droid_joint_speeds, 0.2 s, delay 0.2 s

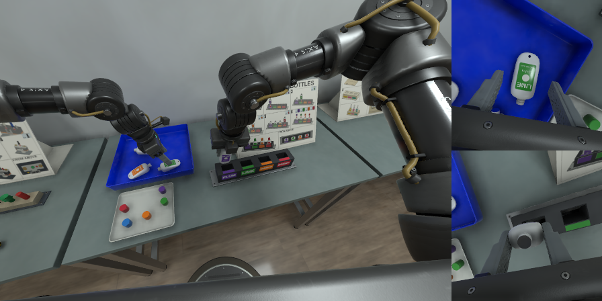R joints 114 8 -104 115 -69 1 11, 484 -31 149, 27 9 -96, 11 -99 -7, 43. L joints 107 36 -115 106 -57 7 -84, 544 211 77, 11 -23 -97, -90 -44 0, 65. Torso joints 704. Base. Camera 129 -6 549, 67 -5 -74, -7 -100 0

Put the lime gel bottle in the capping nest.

[0.00, 0.01, 0.00, 0.01, 0.00, 0.00, 0.00, 0.70, 0.00, 0.00, 0.00, 0.00, 0.00, 0.00, 0.00, 0.41, 0.000, 0.000, 0.000, 0.00]
